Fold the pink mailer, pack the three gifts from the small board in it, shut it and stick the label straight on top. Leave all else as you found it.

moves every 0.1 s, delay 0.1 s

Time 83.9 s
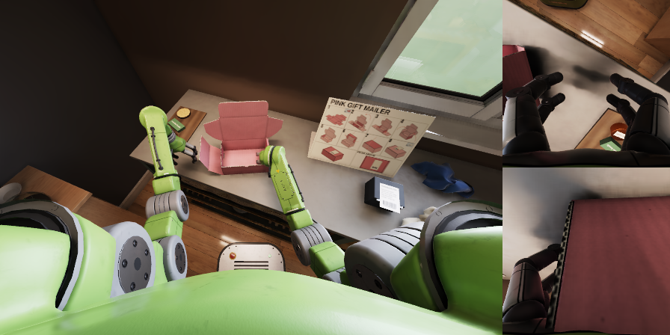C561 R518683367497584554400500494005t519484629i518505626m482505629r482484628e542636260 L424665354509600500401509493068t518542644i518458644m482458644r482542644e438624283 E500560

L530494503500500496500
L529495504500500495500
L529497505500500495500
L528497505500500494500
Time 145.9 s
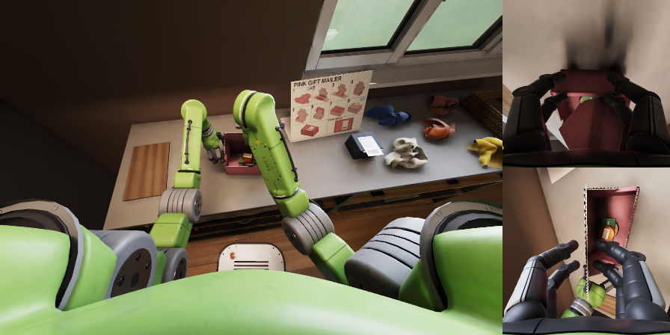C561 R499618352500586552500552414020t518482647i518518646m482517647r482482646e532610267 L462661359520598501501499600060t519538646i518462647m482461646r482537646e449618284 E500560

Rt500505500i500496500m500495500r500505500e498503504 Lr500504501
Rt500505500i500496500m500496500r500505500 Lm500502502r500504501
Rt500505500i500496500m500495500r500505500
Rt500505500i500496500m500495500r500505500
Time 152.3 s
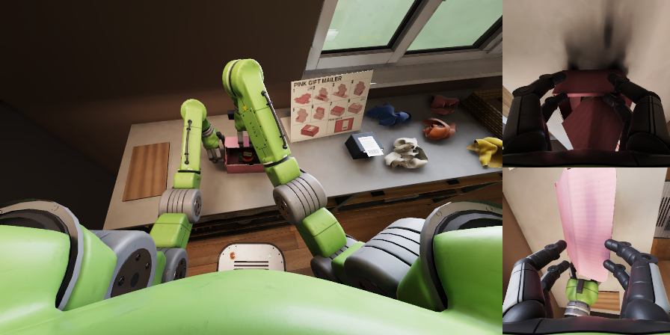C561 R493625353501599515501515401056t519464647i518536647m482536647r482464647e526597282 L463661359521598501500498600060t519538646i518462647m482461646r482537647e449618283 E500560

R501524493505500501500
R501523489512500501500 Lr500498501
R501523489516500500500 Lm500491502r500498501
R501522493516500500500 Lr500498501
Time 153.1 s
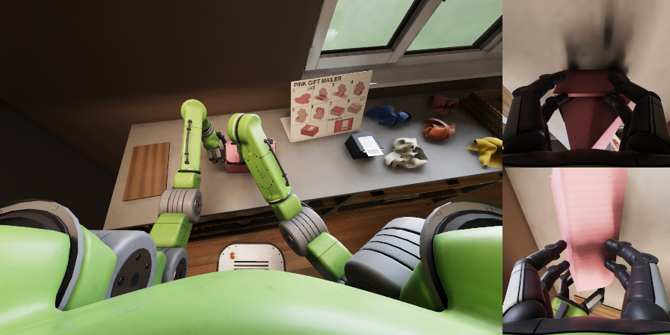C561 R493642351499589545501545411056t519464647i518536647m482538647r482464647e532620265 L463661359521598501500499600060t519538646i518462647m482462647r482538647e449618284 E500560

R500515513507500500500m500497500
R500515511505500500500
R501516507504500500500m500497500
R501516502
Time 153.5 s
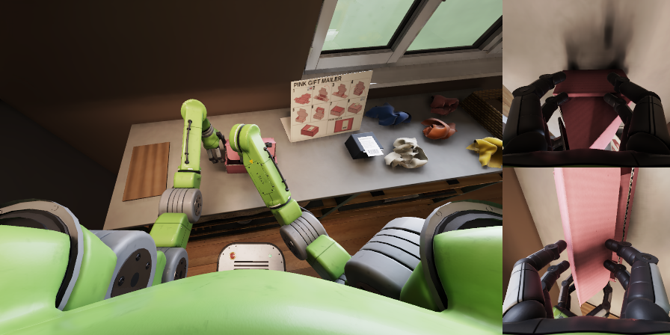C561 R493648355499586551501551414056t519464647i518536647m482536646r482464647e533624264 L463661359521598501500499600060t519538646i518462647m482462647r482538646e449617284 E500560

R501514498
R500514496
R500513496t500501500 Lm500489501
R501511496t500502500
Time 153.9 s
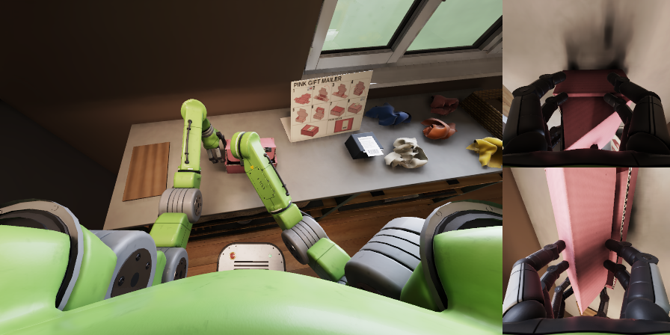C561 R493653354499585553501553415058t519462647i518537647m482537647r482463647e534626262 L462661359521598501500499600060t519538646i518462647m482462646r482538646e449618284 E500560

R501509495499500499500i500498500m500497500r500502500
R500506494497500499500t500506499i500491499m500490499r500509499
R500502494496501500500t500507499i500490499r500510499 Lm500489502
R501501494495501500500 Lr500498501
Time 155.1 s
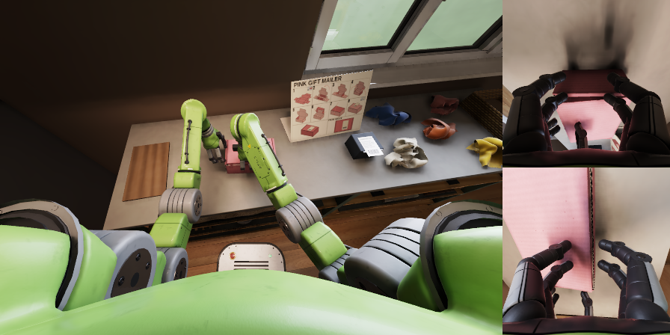C561 R493659347500599511501511401042t519470646i518528646m482528646r482469646e530618273 L463661359521598501500499600060t519538646i518462647m482462647r482538646e449618283 E500560

R500505501484500500500m500507500r500493500
R500503501490500500500r500493500
hold
R501502499t500497500r500495501
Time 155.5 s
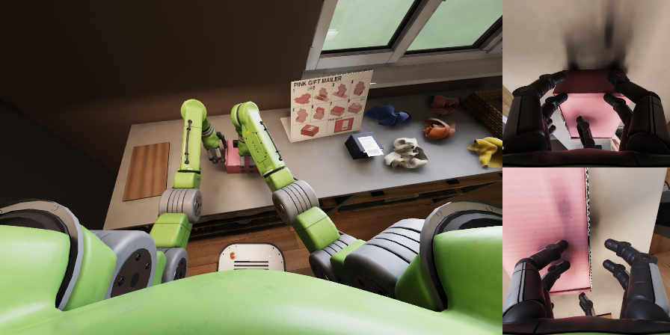C561 R493660347500600492501492400054t519466647i518536647m482536646r482464646e527611283 L463661359521598501500499600060t519538646i518462647m482462647r482538647e449618283 E500560

Rr500496501
R501500500t500502500i500497500m500497500r500501501 L500510495t500497500i500503500m500497501r500496500
R501491500t500509500i500491499m500492500r500508500 L500505496t500495500i500505500m500504500r500495500
R500481500501500500500t500512500i500487499m500488500r500512500 L500498496m500505500
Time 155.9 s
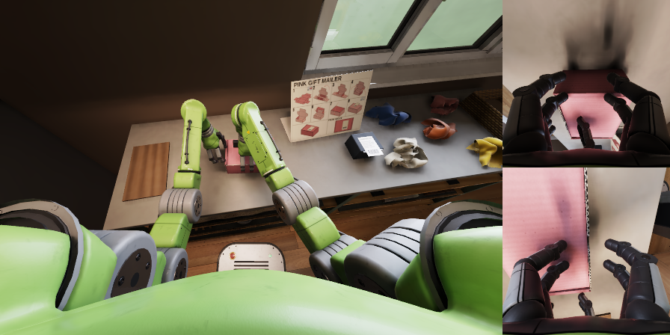C561 R494659346500600492501492400050t519467647i518533647m482534646r482465647e527610283 L462661358520598501501499600056t519536646i518464647m482463647r482538647e449617283 E500560

R500479500506500500500t500512500i500488500m500488500r500512500 L500491496t500495500i500505500m500505500r500495500
R501484498512499500500t500505500i500495500m500495500r500510500 L500486497500499501500t500495500i500505500m500505500r500495500
R504488497520497501500t500503500i500496500m500495500r500505500 L500484497500495502500t500495500i500505500m500505500r500495500
R507492497527496502500t500505498i500493498m500493498r500506498 L499485497499491504500t500495500i500505500m500505500r500495500
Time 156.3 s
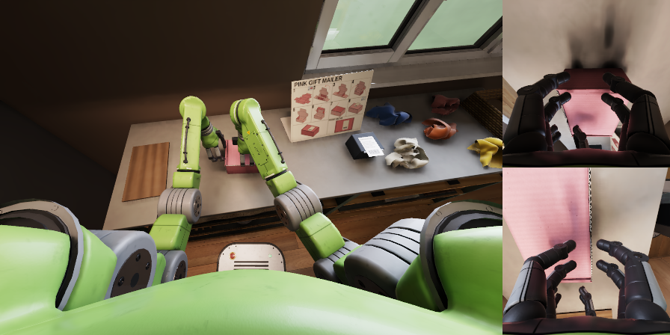C561 R494652346499600510503510401029t519478647i518523647m482524646r482477647e530613275 L462656357518598501498500600044t519530647i518470647m482469647r482532647e449615281 E500560

R509495499531497503500t500515495i500479493m500479493r500519493 L496486497498486506500t500495500i500505500m500505500r500495500
R512497501532497503500t500502499i500497499m500497499r500503499 L492487496498482507500t500495500i500505500m500505500r500495500
R514498503532497502500t500495502i500505502m500505502r500496502e528527449 L488488495498481507500t500495500i500505500m500505500r500495500
R516499504532496502500 L484488494498481507500t500495500i500505500m500505500r500495500
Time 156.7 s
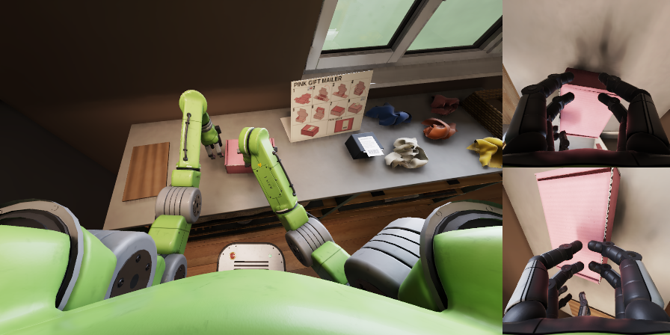C561 R499650349494585553507553416016t519483645i518515644m482515644r482484645e539627254 L458651356509600501473501596032t519524646i518475647m482475647r482526647e450611281 E500560

R517500505532496503500 L481489493498480507500t500495500i500505500m500505500r500495500
R517500504530497503500 L481490493498482507500t500495500i500505500m500505500r500495500
R511500502519498502500 L488494495499489504500t500495500i500505500m500505500r500495500
R504500500508499501500 Lt500495500i500505500m500505500r500495500
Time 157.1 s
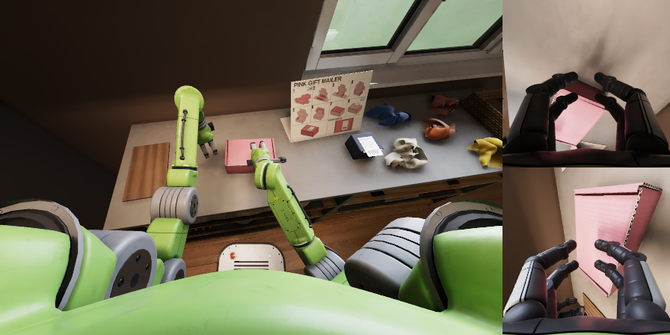C561 R505649351489558580508581442026t519479647i518520646m482521646r482479646e550634238 L451647354500600501451500587020t519517646i518481647m482480647r482521647e449607280 E500560

Lt500495500i500505500m500505500r500495500
L500500500t500495500i500505500m500505500r500495500
Lt500495500i500505500m500505500r500495500
Lt500495500i500505500m500506500r500495500
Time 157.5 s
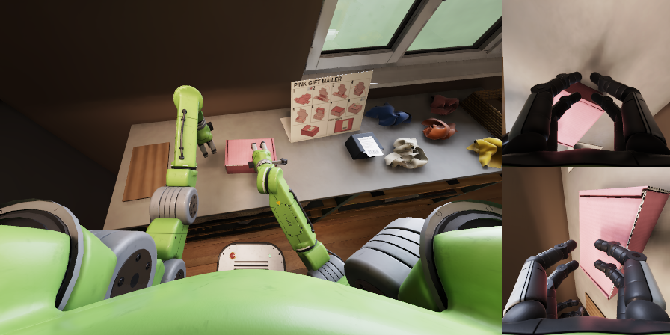C561 R505649351489557581508582444026t519479647i518520646m482521646r482479646e551634236 L451647354500600500450500587008t519511646i518487647m482486647r482515647e449607279 E500560

L501499498t500495500i500505500m500506500r500495500
R501499498 L500498497t500495500i500505500m500506500r500494500
L500499498t500496500i500505500m500506500r500494500
R500500499 Li500505500m500505500r500494500
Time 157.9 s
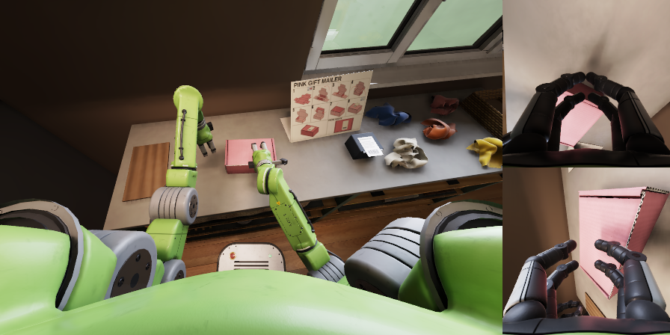C561 R505649351489557582508582444026t519479647i518520646m482521646r482479646e551634236 L451647353500600500450500587000t519506647i518491647m482492647r482510647e449607279 E500560

Lt500497499i500505498m500505498r500495498
Lt500494497i500509496m500508496r500492496
Lt500495498i500507497m500506497r500494497 B500498500
B500493500
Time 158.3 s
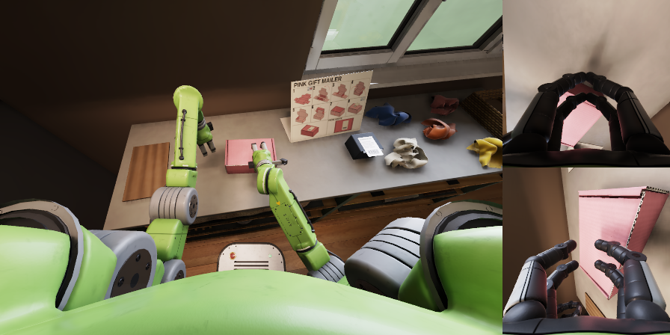C561 R505649351489557582508582444026t519479647i518520646m482521646r482479646e551634236 L451647353500600500450500587000t519505647i518493647m482495647r482507646e449607279 E500560

B499486500
L503499499500500501500 B499479500
Li500506497r500495498 B498472499
B498466499
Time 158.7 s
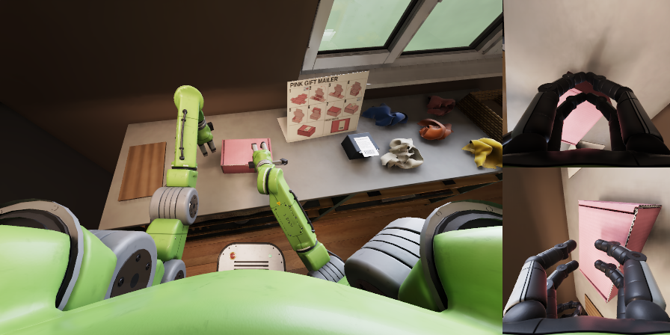C561 R506649351489557582508582444026t519479647i518520646m482521646r482479646e551634236 L452647353500600500450500587000t519505647i518493647m482494647r482507647e449607279 E500560

Lt500496498m500505498r500496498 B497460500
B497454500
L500499499t500497498i500505498 B497448499
Lm500504498 B497444499
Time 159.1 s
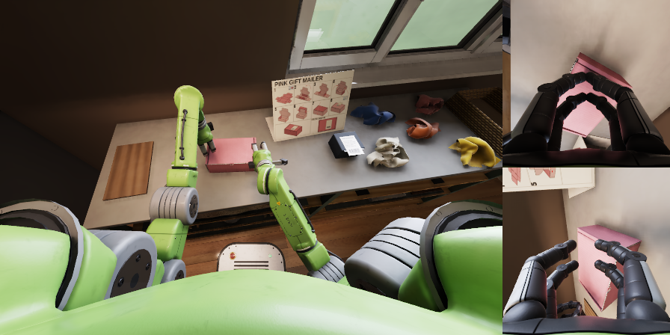C561 R505649351489557582508582444026t519479647i518520646m482521646r482479646e552634236 L451647353500600500450500587000t519505647i518493647m482495647r482507646e450607279 E500560

B497441500
B496437500
B496434499
B496432499
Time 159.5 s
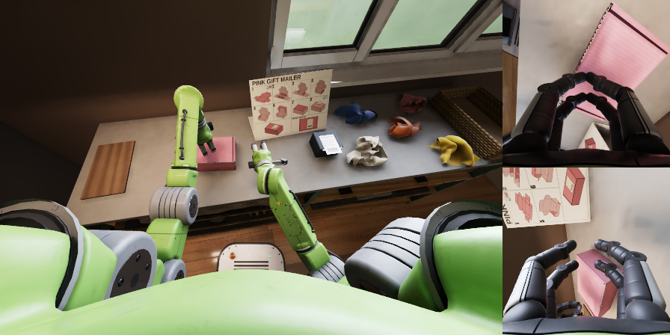C561 R505649351489557582508582444026t519479647i518520646m482521646r482479646e551634236 L451647353500600500450500587000t519505646i518493647m482494646r482507646e450607279 E500560

Lr500496498 B496432499
B496432499
Lt500497498 B496432499
B496433500
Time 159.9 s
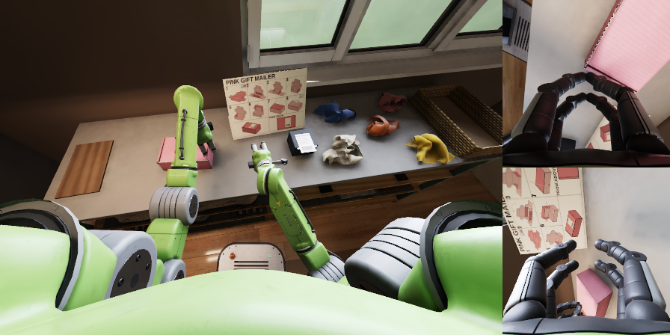C561 R505649351489557582508582444026t519479647i518520646m482521646r482479646e550634236 L451647353500600500450500587000t519505646i518493647m482494646r482507646e449607279 E500560

Li500504498 B496435500
Lt500497499 B496438499
B496441499
B497445499
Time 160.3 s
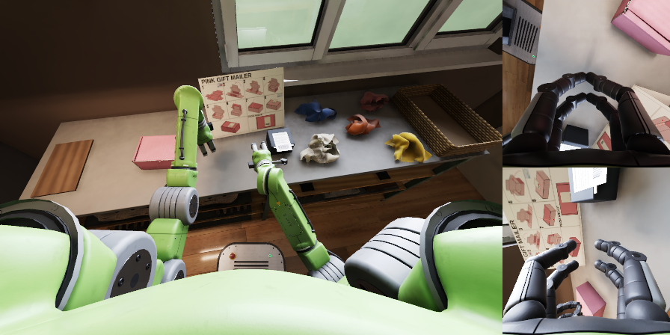C561 R505649351488557582508582444026t519479647i518520646m482521646r482479646e547634237 L451647353499600500450499587000t519506646i518493647m482494646r482507646e445607280 E500560

B497450500
B497456500
Lt500498498m500503498 B498462500
Lr500497498 B498468499
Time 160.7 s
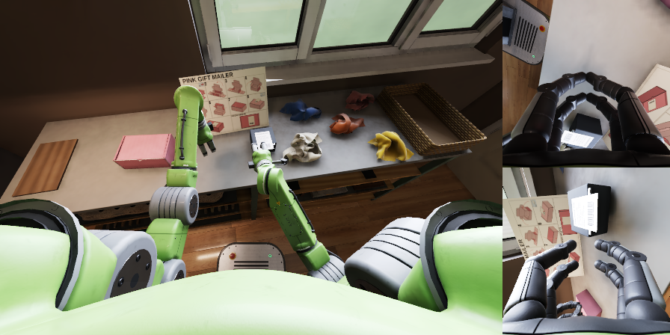C561 R504649351488557582508582444026t519479647i518520646m482521646r482479646e550634236 L450647353499600500450499587000t519506646i518493647m482494646r482507646e448607280 E500560

B499474499
B499481500
Lt500497499 B499488500
hold
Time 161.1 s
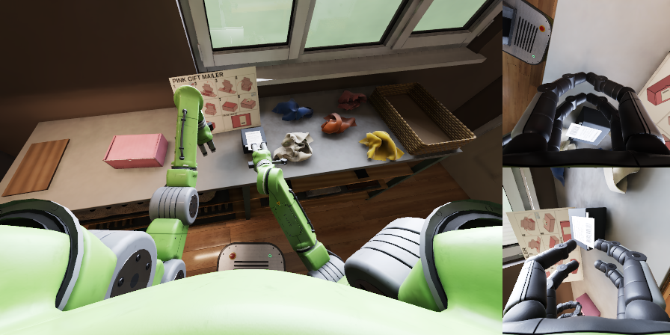C561 R504649351488557582508582444026t519479647i518520646m482521646r482479646e549634236 L450647353499600500450499587000t519506645i518493646m482494646r482507646e448607279 E500560

hold
hold
hold
hold
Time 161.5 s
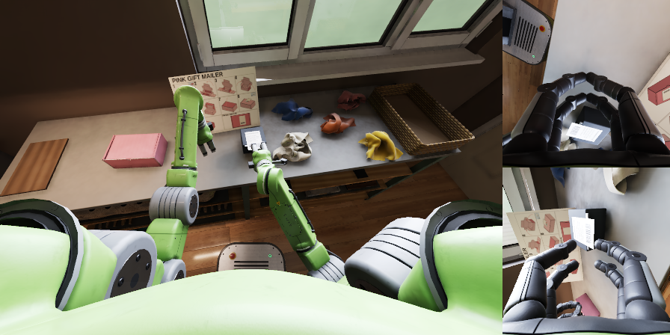C561 R505649351489557582508582444026t519479647i518520646m482521646r482479646e551634236 L451647353500600500450500587000t519506646i518493646m482494646r482507646e450607279 E500560

hold
R502526506501499500500
R502548512501498500500
R501537509 Lt500498499
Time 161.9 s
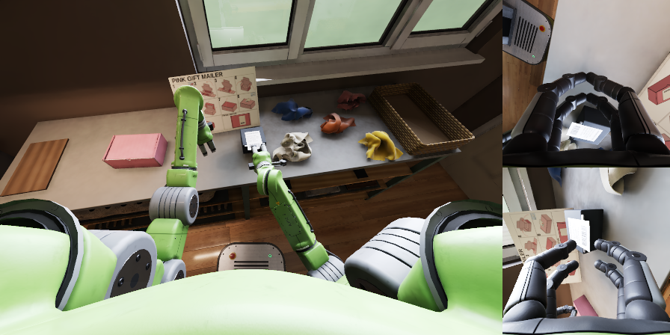C561 R505657353488557582509582444026t519479647i518520646m482521646r482479646e550635236 L451647353499600500450499587000t519506646i518493646m482494646r482507646e449607280 E500560

R500513502
hold
hold
hold
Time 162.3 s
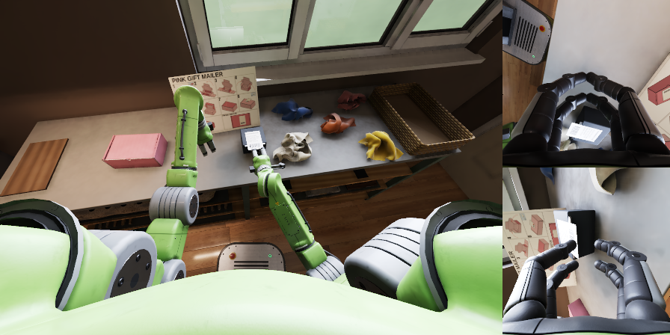C561 R505663355487556582509583445026t519479647i518520646m482521646r482479646e550637236 L451647353500600500450500587000t519506646i518493646m482494646r482507646e449607279 E500560

hold
hold
R499499501
hold
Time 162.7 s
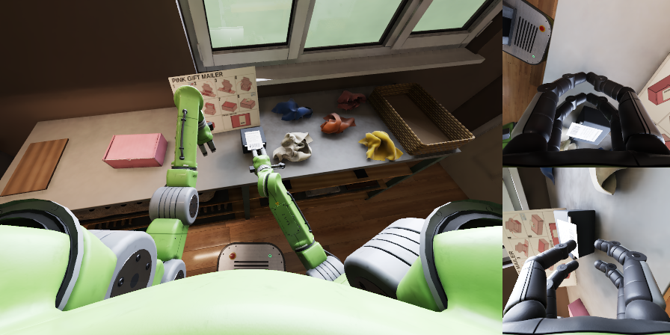C561 R505663355487556582509583445026t519479647i518520646m482521646r482479646e550637236 L451647353500600500450500587000t519506646i518493646m482494646r482507646e449607279 E500560

hold
hold
R499504514
R498507529
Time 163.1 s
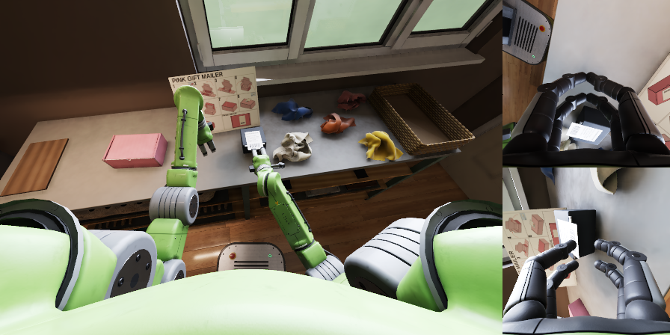C561 R505664358487556582509583445026t519479647i518520646m482521646r482479646e549637239 L451647353500600500450499587000t519506646i518493646m482494646r482507646e449607280 E500560

R498505528
R498502520
R498500513
R499499509
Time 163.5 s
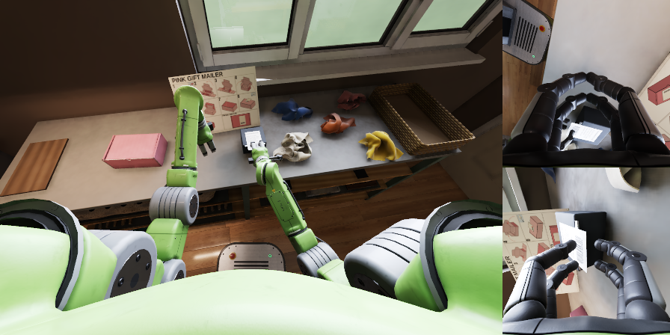C561 R504665367487556582509583445026t519479647i518520646m482521646r482479646e546637245 L451647353500600500450500587000t519506646i518493646m482494646r482507646e449607279 E500560

R499498506
R499499504
hold
Lr500496499
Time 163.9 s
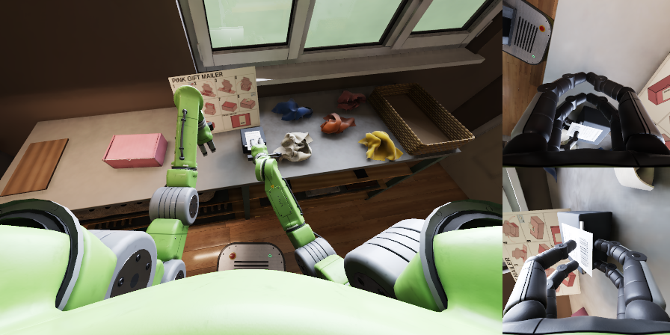C561 R503665370487556582509583445026t519479647i518520646m482521646r482479646e544637249 L451647353500600500450500587000t519506646i518493646m482494646r482507646e449607279 E500560

hold
hold
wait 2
Rt500505500i500495500m500496500r500505500
hold
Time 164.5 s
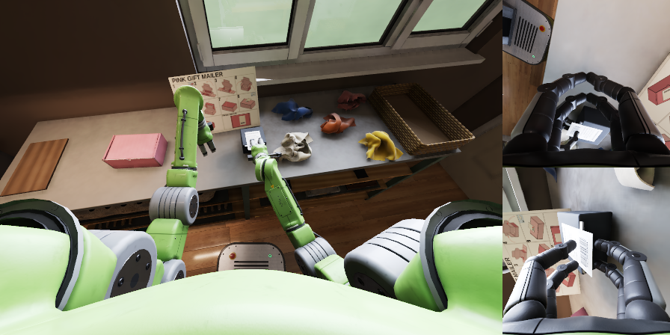C561 R503665370487556582509583445024t519480647i518520647m482520646r482480646e544637249 L451647353500600500450500587000t519506646i518493646m482494646r482507646e449607279 E500560

Rt500505500i500495500m500495500
Rt500505500i500495500m500495500r500505500
Rt500505500i500495500m500495500r500505500
Rt500505500i500495500m500495500r500505500
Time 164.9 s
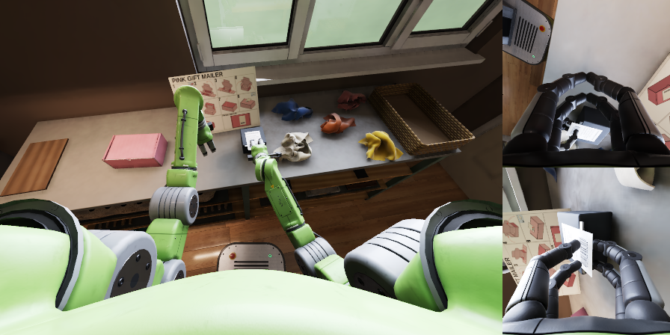C561 R503665370487556582509583445011t519487647i518514647m482514646r482486647e544637249 L451647353500600500450500587000t519506646i518493646m482494646r482507646e449607279 E500560

Rt500505500i500495500m500495500r500505500
Rt500505500i500495500m500495500r500505500
Rt500505500i500495500m500495500r500505500
Rt500505500i500495500m500495500r500505500
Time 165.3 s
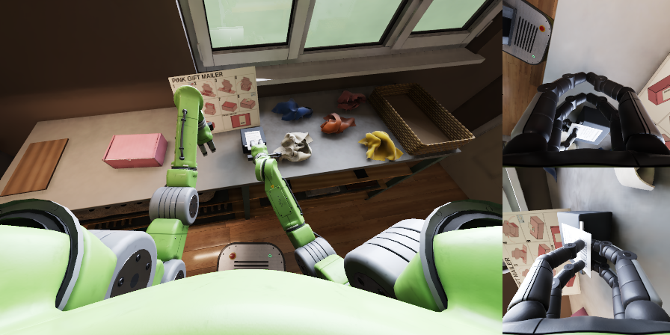C561 R503665370487556582509583445001t519492647i518509647m482509647r482491647e544637249 L451647353500600500450500587000t519506646i518493646m482494646r482507646e449607279 E500560

Rt500500499i500499500m500495500r500502500
Rt500510495i500484492m500485493r500514493
Rt500520488i500471481m500472482r500528482
Rt500527483i500463473m500465474r500537473
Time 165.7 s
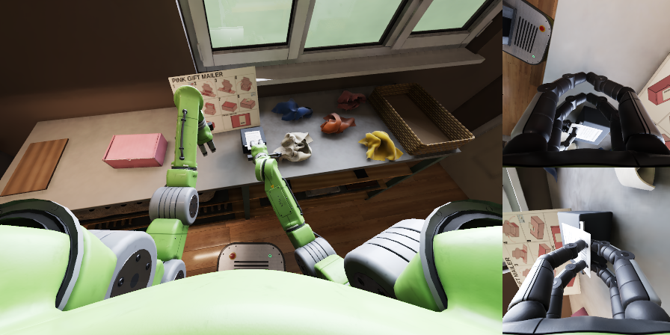C561 R503665370487556582509583445000t519494646i518506646m482506646r482493646e544637249 L451647353500600500450500587000t519506646i518493646m482494646r482507646e449607279 E500560

Ri500465475
Rm500467476r500535475 Lt500497499
hold
hold
R501500497 L500499500
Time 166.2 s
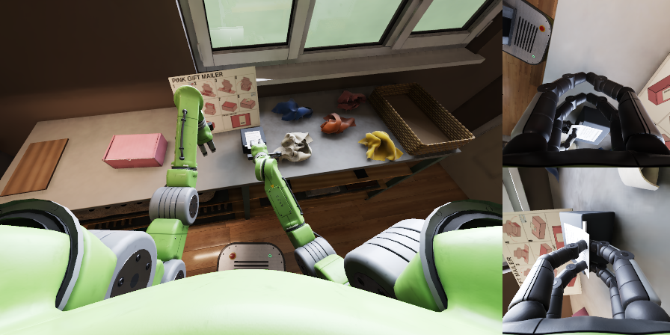C561 R503664370487555582509583445000t519495645i518505645m482505645r482494645e544637249 L451647353500600500450500587000t519506646i518493646m482494646r482507646e449607279 E500560

R501498497 L499499502500499500500
R501494497e500501500 L499499502e499495503
R501488496500500501500e501499499 L499499501500499500500e500495502
R501482494504500501500e503499494 L500499501500498500500e500498503
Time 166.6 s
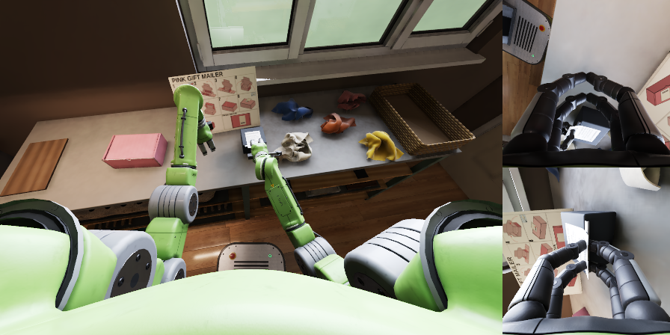C561 R504662369487556582509583445000t519495645i518505645m482504645r482494645e544637248 L451647354500600500449500586000t519506646i518493646m482494646r482507646e449606280 E500560

R500477494509500501500e504500490 L499499502t500498499e500499504
R499470494510502502500e504500490 L499499502500499500500e499500503
R498464492508503502500e503498493 L499499502e499500503
R492466491503504501500e498496501 L499500502501499500500e500500502
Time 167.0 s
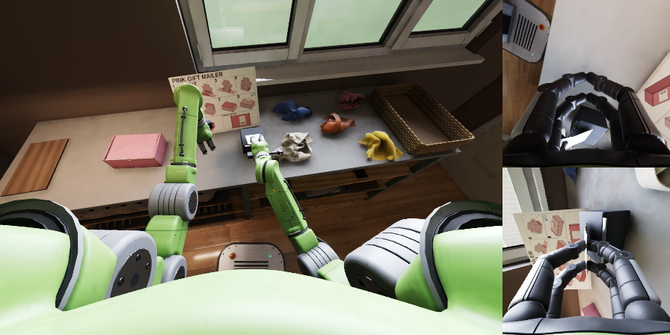C561 R503649367488545589506589456000t519495645i518505645m482504645r482494645e546637245 L450647356500600500448500585000t519506646i518493646m482494646r482507646e449605282 E500560

R487471490498506500500 L499500501
R484473490496506499500 L500500500500499500500
R485476490495505499500 L500499500
R491485494 L500499500
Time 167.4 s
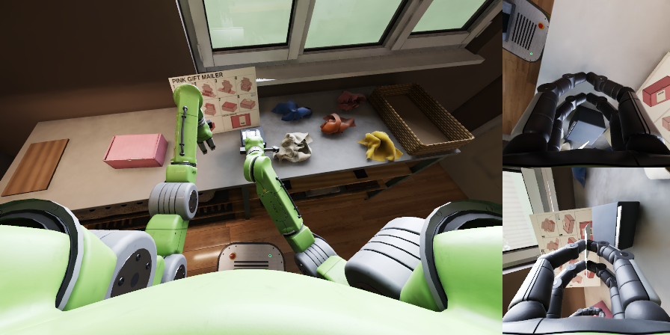C561 R497638363495549587503587451000t519495645i518505645m482504645r482494645e542634249 L450648356500600500447500585000t519506646i518493646m482494646r482507646e449605282 E500560

R497495497499502500500
R500499499
hold
hold
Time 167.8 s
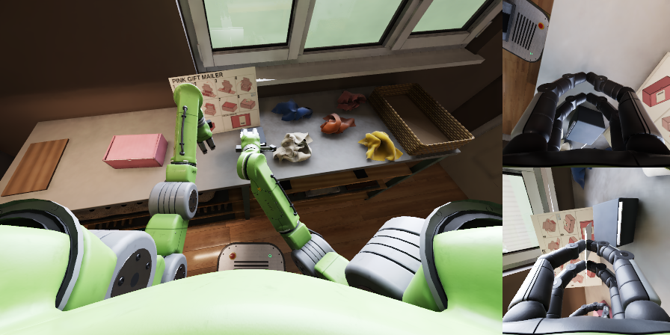C561 R496637363497550587502587450000t519495645i518505645m482504645r482494645e541634250 L450648357500600500447500585000t519506646i518493646m482494646r482507646e449605282 E500560

B500504500
B500510500
B501517500
B501524501
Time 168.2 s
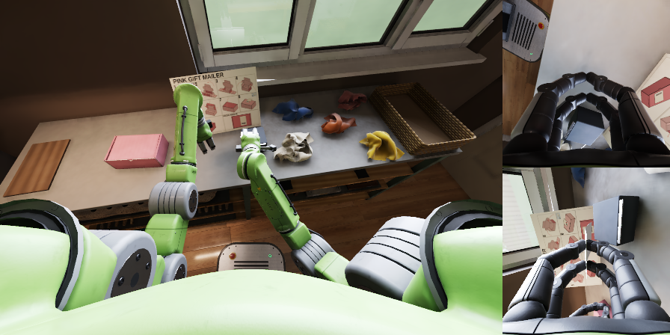C561 R496637363496550587502587450000t519495645i518505645m482504645r482494645e540634250 L449647357499600500447500585000t519506646i518493646m482494646r482507646e447605282 E500560

Ri500467477m500468478 B502531501
Lr500497499 B502537501
B502543501
B502548501
